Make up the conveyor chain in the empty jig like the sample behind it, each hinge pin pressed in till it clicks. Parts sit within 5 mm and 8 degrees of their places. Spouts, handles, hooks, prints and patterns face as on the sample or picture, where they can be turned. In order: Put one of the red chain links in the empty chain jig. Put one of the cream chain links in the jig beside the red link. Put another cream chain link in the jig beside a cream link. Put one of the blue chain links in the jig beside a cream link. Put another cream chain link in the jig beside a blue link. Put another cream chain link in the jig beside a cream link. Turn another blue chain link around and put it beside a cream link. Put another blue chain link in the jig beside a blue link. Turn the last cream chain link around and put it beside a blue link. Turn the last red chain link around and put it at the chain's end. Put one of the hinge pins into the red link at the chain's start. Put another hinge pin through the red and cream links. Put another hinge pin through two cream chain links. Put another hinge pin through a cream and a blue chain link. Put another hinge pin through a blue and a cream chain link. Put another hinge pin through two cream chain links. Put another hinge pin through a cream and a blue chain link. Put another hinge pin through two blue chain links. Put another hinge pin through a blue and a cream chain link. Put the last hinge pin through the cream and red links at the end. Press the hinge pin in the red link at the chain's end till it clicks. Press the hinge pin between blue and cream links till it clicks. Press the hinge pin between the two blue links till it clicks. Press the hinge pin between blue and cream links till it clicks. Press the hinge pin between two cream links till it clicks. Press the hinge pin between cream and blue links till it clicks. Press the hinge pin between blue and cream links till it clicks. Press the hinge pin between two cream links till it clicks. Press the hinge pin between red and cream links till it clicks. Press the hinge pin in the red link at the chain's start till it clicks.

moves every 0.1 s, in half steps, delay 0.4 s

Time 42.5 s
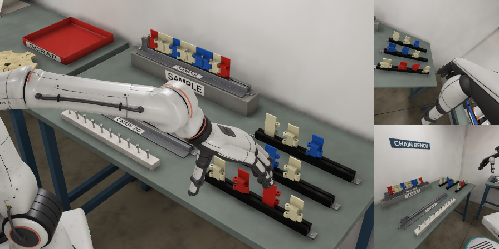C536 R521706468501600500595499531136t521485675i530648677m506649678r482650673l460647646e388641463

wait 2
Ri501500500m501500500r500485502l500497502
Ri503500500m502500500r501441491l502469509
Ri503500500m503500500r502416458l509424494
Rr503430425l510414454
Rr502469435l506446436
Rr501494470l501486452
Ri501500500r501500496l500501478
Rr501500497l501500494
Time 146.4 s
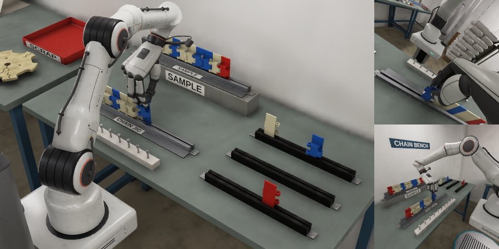C536 R462746613496600495435493425000t521555676i533575678m509575677r486561579l469559572e445655552

R500508496
R499506497
R499506497
R501506498
R502504496
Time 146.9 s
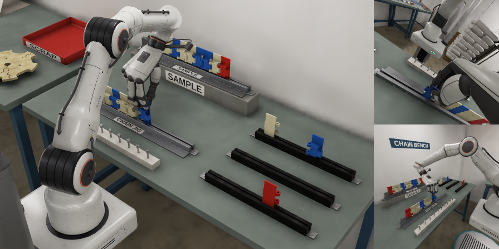C536 R462749613497600494435494425000t521555676i533575678m509575677r486561579l469559572e445656553

R500502496
R499502497
R499502497
R499498497
hold
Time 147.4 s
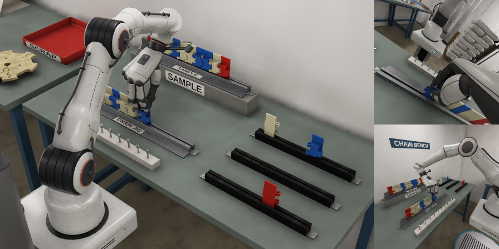C536 R462751613496600494434494425000t521555676i533575678m509575677r486561579l469559572e446657554

hold
Rm499494497
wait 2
R497496501
R493496505
R486496509
R484498509
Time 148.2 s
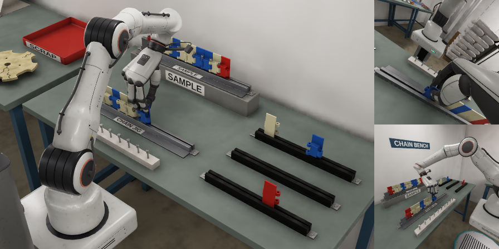C536 R462751613496600495434494425000t521555676i533575678m508575677r486561579l469559572e446656554

R486498509
R492498507
hold
hold
hold
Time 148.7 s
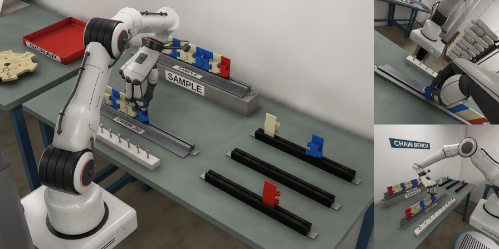C536 R459751615497600494435494425000t521555676i533575678m508575677r486561579l469559572e445657555

R497498496t499508498i499497499
Rt500503499i500499499m500498499
R498498495t500499500i500501500m500501500
R500496496i500501500
R500490496t500499500i500502500m500502500
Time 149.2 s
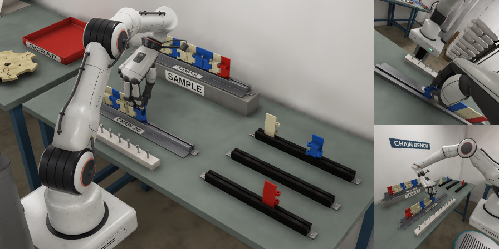C536 R458751616497600495435494425000t521555676i533575678m508575677r486561579l469559572e444658555

R502484496t500498500i500502500m500502500
R505472496500498500500t500495500i500505500m500505500r500500501l500500501
R509460491500494500500t500492500i500510500m500510500r500500504l500499502
R523456483500482500500t501495500r500499506l501497508
R542460473500472500500r500497510l501498505
